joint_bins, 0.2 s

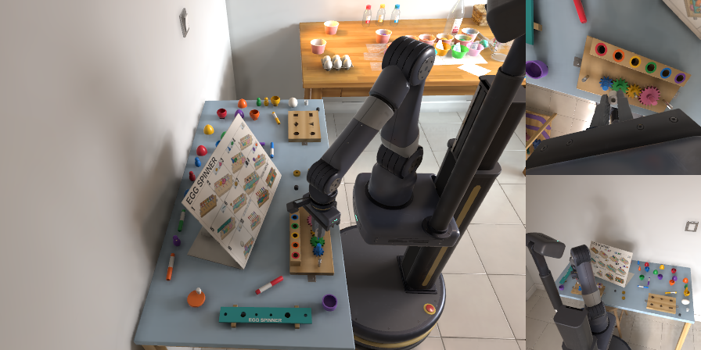R joints -42 20 105 0 55 6, 322 236 104, 0 -1 -100, 59 -80 1, 16. Torso joints 417. Base. Camera 407 874 957, 8 -71 -70, -100 -6 -5

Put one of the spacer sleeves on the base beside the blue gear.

113 144 113 130 128 123 1 128 128 128 128
